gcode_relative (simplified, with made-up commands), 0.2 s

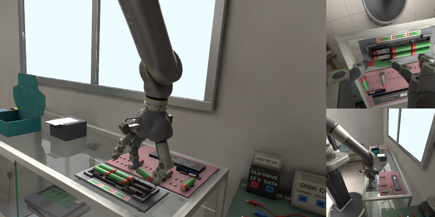R 535 60 68, -3 10 -99, -32 94 11, 61, tips 0 -44 176, 30 106 171, 0 41 178, -30 106 170. Base. Camera 315 -473 352, 43 88 -19, 90 -42 8

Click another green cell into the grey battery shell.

G91 G1 X-15.8 Y-2.2 Z-5.0 A0.3 B0.3 C8.9 S46.4
